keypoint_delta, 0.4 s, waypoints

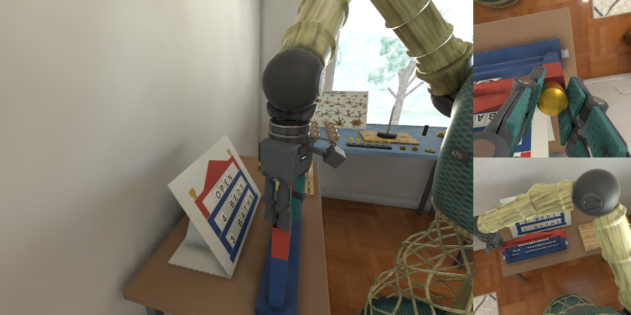R 81 257 344, 0 100 1, -68 1 -73, 27. Camera 515, -1 39 92, 100 2 0

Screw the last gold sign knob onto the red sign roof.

R500500500517500517483500483
